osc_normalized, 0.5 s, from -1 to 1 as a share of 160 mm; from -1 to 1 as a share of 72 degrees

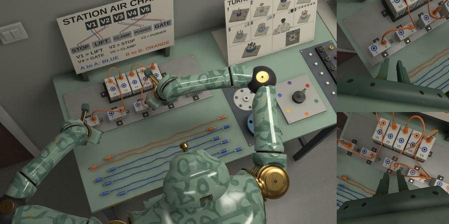R 541 -28 131, 33 22 -92, 58 -82 1, 22. L 503 211 97, 29 -27 -92, -69 -72 0, 22. Base. Camera -51 175 1461, 36 -17 -92, -36 -93 3

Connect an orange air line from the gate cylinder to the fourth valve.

[-0.356, -0.585, -0.143, -0.269, 0.254, 0.279, 0.61, -0.259, -0.106, -0.070, 0.301, 0.217, -0.235, 0.68, 0.000, 0.000, 0.000]
